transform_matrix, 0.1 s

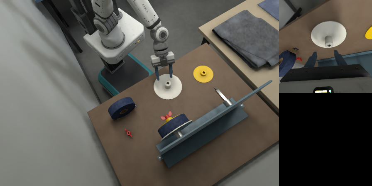R 530 -10 917, 47 -34 -82, 56 83 -2, 58. Camera 804 -323 1729, -34 18 -92, 69 71 -12
matrix: -0.682 0.562 0.468 0.530 0.447 0.827 -0.342 -0.010 -0.579 -0.024 -0.815 0.917; gripper: 0.058

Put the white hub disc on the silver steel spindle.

matrix: -0.705 0.525 0.477 0.539 0.434 0.851 -0.296 -0.004 -0.561 -0.001 -0.828 0.894
